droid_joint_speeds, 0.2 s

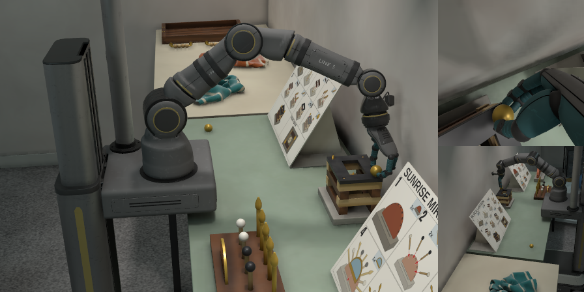R joints -5 44 -23 72 2 57 54, 575 -109 142, -14 32 -94, 38 -86 -34, 20, tips 11 22 104, 17 55 105, 3 56 105. Torso joints 556. Base. Camera 100 -1430 836, 6 91 -42, 100 -8 -3

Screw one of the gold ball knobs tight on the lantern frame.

[0.00, 0.00, 0.00, 0.00, 0.00, 0.00, 0.00, 0.93, 0.000, 0.000, 0.000, 0.000, 0.000, 0.000, 0.000, 0.000, 0.000, 0.000, 0.000, 0.000, 0.00]
